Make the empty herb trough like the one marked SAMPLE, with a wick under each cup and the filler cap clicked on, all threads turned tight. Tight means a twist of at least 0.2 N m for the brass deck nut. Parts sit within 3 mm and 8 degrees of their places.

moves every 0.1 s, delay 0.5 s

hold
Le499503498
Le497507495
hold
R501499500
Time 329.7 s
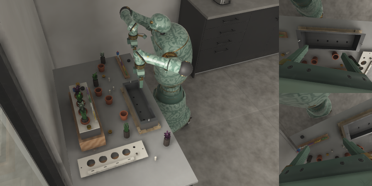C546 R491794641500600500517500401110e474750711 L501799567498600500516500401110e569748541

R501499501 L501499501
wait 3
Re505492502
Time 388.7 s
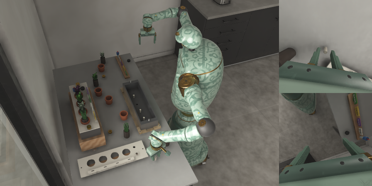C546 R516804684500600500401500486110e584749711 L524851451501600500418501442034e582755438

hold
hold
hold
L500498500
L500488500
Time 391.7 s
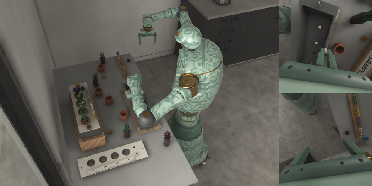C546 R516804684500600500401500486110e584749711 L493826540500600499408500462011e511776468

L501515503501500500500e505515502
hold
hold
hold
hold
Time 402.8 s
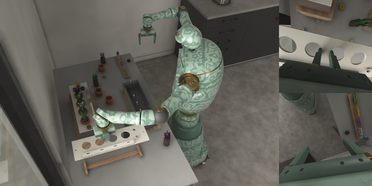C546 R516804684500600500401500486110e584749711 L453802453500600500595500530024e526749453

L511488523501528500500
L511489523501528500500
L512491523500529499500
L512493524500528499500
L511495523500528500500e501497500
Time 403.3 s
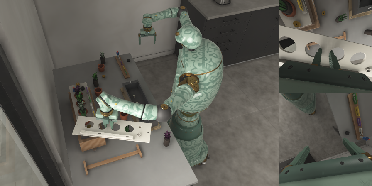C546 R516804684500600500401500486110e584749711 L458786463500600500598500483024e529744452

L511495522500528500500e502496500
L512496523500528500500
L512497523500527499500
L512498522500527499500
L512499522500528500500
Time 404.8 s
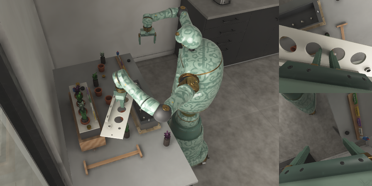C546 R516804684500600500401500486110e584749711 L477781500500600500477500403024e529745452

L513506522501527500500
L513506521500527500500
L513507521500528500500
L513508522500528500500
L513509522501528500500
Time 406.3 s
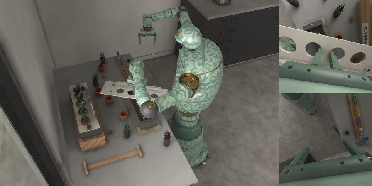C546 R516804684500600500401500486110e584749711 L498795535500600500404500528024e513752465

L514532520500527500500
L513539517500524500500
L510543513500519499500e500544514
L507538507501511499500
L503528502
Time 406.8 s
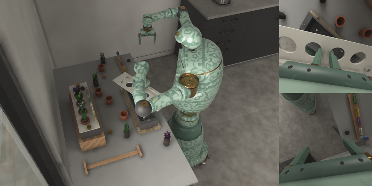C546 R516804684500600500401500486110e584749711 L505806546500600500432500573024e505761475

L501513500
hold
L501499500500500500500
hold
hold
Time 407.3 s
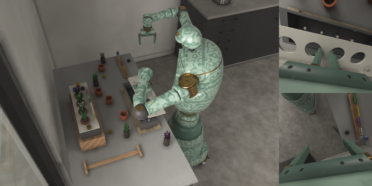C546 R516804684500600500401500486110e584749711 L511826555501600500466500594024e503781483

hold
L491499498501500500500
L482499497
L477500496502500501500
L476500496503500501500
L483501496
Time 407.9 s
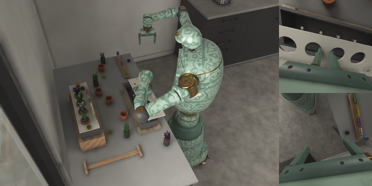C546 R516804684500600500401500486110e584749711 L511830555500600500466500594024e504784483

L492502498
L497503500
L500503501
L501503500
L501503500
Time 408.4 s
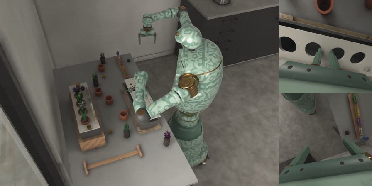C546 R516804684500600500401500486110e584749711 L502831553500600503467497594024e506786480

hold
hold
hold
L501505500
L502511499
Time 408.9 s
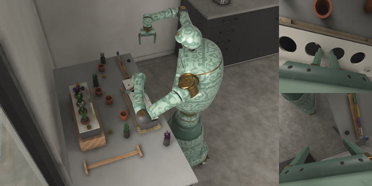C546 R517804684500600500401500486110e584749711 L499833553499600503466497594024e507787479

L502511499
L501507500
hold
hold
hold
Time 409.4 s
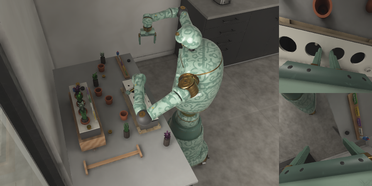C546 R516804684500600500401500486110e584749711 L500835553499600503466497594024e508788479

L501503500500500501520
hold
hold
L500499500
L500493500
L500482500
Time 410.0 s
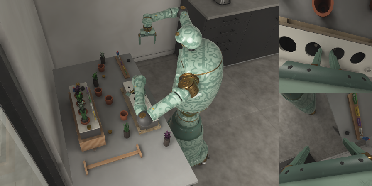C546 R516804684500600500401500486110e584749711 L500838552500600503466497594024e509791479

L497475496500495500500e495484498
L492475491499485500500
L486481485499475500504
L482489481499467499500
L481495479499463499500
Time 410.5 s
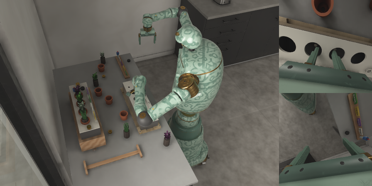C546 R517804684500600500401500486110e584749711 L500838553499600503466497594044e509790479

L480498478499462499500
L480500478499462500500
L480501478499463500500
L480501478499462500500
L481502479500463500500e507498490
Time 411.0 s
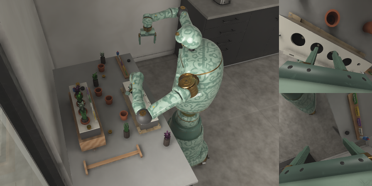C546 R516804684500600500401500486110e584749711 L494827547499600502437498578048e508781475

L480503478500462500500
L480504478500463500500
L480504479499463501500
L480504479499463501500
L480505479500463501500
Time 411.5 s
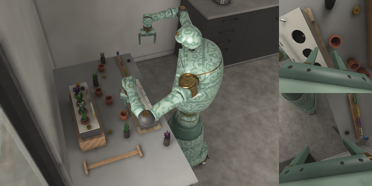C546 R517804684500600500401500486110e584749711 L483827535500600500402500518048e511775468

L480506479500462501500
L480507478499462501500
L480507478499463501500
L480508479500463501500
L480509479500462501500
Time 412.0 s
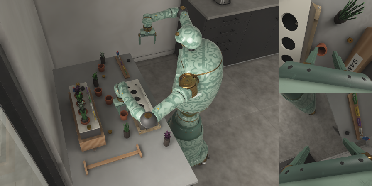C546 R517804684500600500401500486110e584750711 L472829524501600500414500449048e514774464

L480511479500462501500
L481513479499464501500
L484515482499469501500
L489516488500478501500
L494513493500487501500
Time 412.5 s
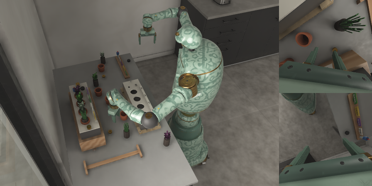C546 R516804684500600500401500486110e584750711 L461834512500600500467500405048e514773463

L497506497
hold
hold
hold
L500509501
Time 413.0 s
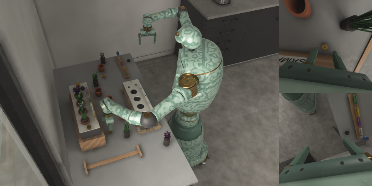C546 R516804684500600500401500486110e584750711 L452841503500600500527500404048e513775465

L499519503
L499526503
L499527501
L500520500500500500500
L501512499
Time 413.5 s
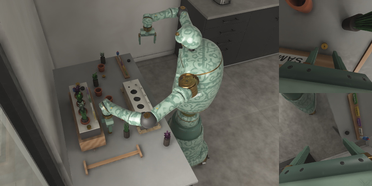C546 R516804684500600500401500486110e584750711 L451843502500600500531500405048e513776466

hold
hold
hold
L500500500500500500460
L500500500500500500460
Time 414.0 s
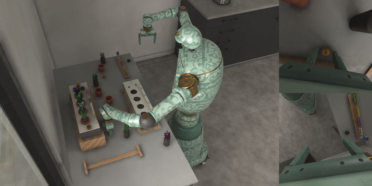C546 R516804684500600500401500486110e584750711 L450855503500600500531500405048e512782469

L501500501500500500460
L501500500500500500490
L500500500500500500490
L500500500500500500490
hold
hold
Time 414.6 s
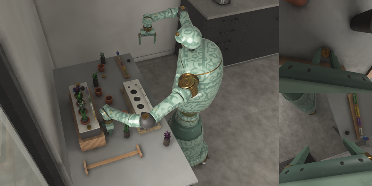C546 R516804684500600500401500486110e584750711 L450856503500600500531500405025e512782469

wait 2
L500490500
L500479500
L500466500
L501458499
L501453500
L500452500
L500452500
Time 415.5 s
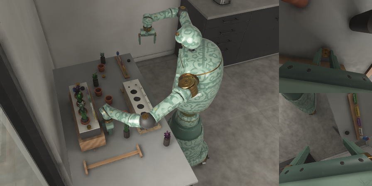C546 R516804684500600500401500486110e584750711 L450854503500600500531500405024e512782469

L500457500
L500466499
L500476500
L500488500
hold
